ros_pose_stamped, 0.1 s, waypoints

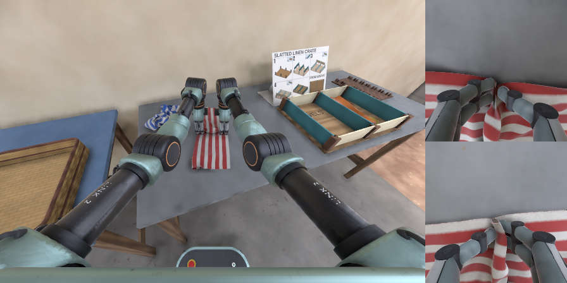R 662 -55 16, -3 0 -100, -100 2 3, 0, tips 0 -8 143, 12 9 145, -12 10 145. L 664 63 17, -3 0 -100, 100 1 -3, 3, tips 0 10 144, 12 -10 146, -12 -11 145. Base. Head 0 48. Camera 130 0 527, 67 0 -74, 0 -100 0
right_pose: {position: {x: 0.6623, y: -0.0555, z: 0.0162}, orientation: {x: 0.702, y: -0.713, z: -0.009, w: 0.011}}
right_gripper: {position: 0.0000}
right_thumb: {thumb_x: 0.0000, thumb_y: -0.0075, thumb_z: 0.1426}
right_index: {index_x: 0.0115, index_y: 0.0093, index_z: 0.1451}
right_middle: {middle_x: -0.0115, middle_y: 0.0098, middle_z: 0.1446}
left_pose: {position: {x: 0.6640, y: 0.0634, z: 0.0167}, orientation: {x: -0.704, y: -0.710, z: 0.012, w: 0.008}}
left_gripper: {position: 0.0031}
left_thumb: {thumb_x: 0.0000, thumb_y: 0.0099, thumb_z: 0.1436}
left_index: {index_x: 0.0115, index_y: -0.0099, index_z: 0.1457}
left_middle: {middle_x: -0.0115, middle_y: -0.0107, middle_z: 0.1450}
base: {forward: 0.0000, left: 0.0000, turn_left: 0.000}
head: {pan: -0.001, tilt: 0.838}

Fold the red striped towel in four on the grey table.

right_pose: {position: {x: 0.6636, y: -0.0563, z: 0.0177}, orientation: {x: 0.702, y: -0.712, z: -0.004, w: 0.007}}
right_thumb: {thumb_x: 0.0000, thumb_y: 0.0146, thumb_z: 0.1293}
right_index: {index_x: 0.0115, index_y: -0.0097, index_z: 0.1354}
right_middle: {middle_x: -0.0115, middle_y: -0.0091, middle_z: 0.1360}
left_pose: {position: {x: 0.6639, y: 0.0643, z: 0.0180}, orientation: {x: -0.705, y: -0.709, z: 0.012, w: 0.010}}
left_gripper: {position: 0.0000}
left_thumb: {thumb_x: 0.0000, thumb_y: -0.0144, thumb_z: 0.1289}
left_index: {index_x: 0.0115, index_y: 0.0105, index_z: 0.1349}
left_middle: {middle_x: -0.0115, middle_y: 0.0087, middle_z: 0.1352}
base: {forward: 0.0000, left: 0.0001, turn_left: 0.000}
head: {pan: -0.001, tilt: 0.832}
